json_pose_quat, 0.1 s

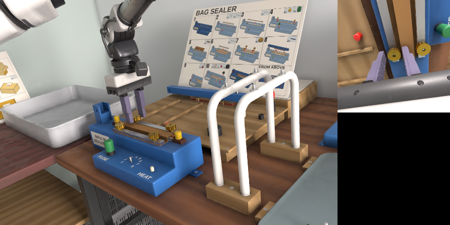R 644 99 62, 0 0 -100, -99 11 0, 33. Base. Camera 113 -473 328, 71 62 -33, 60 -78 -15
{"arm": {"position": [0.644, 0.099, 0.062], "rotation": [0.000, -0.667, 0.745, 0.002], "gripper": 0.033}, "base": [0.000, 0.000, 0.000]}

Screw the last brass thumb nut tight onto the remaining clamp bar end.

{"arm": {"rotation": [0.000, -0.669, 0.744, 0.001], "gripper": 0.038}}
